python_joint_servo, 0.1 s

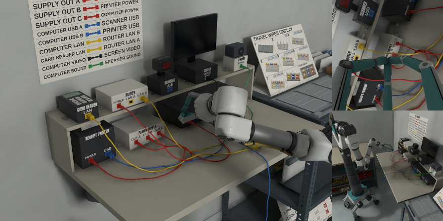R joints 0 12 -31 118 -47 -89 -112, 524 -287 1053, 65 -58 -49, -33 36 -87, 0, tips 0 -6 200, 5 3 201, -5 3 201. Torso joints 533. Base. Camera 125 842 1621, 35 -84 -42, -93 -38 -1
arm.servo_j([-0.002, 0.216, -0.533, 2.061, -0.824, -1.561, -1.958])
arm.gripper.move(0.000)
arm.move_thumb(0.000, -0.006, 0.200)
arm.move_index(0.005, 0.003, 0.201)
arm.move_middle(-0.005, 0.003, 0.201)
torso.move(0.533)
base.move(0.000, 0.000, 0.000)

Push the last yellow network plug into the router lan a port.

arm.servo_j([-0.044, 0.150, -0.391, 2.109, -0.716, -1.728, -1.965])
arm.move_thumb(0.000, 0.000, 0.197)
arm.move_index(-0.004, -0.002, 0.197)
arm.move_middle(0.004, -0.002, 0.197)
